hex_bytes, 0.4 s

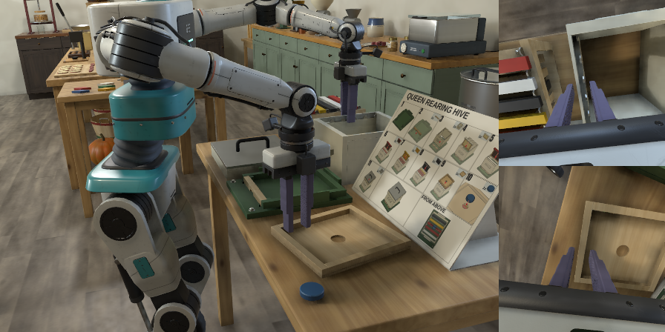R 80 455 868, 0 100 0, 90 0 44, 30. L 294 389 1440, 0 100 0, 27 0 -96, 32. Base. Camera 529, -1 35 94, 100 4 0

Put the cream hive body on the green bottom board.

800800800800800800C3A803809AB6800800800BFF800800800
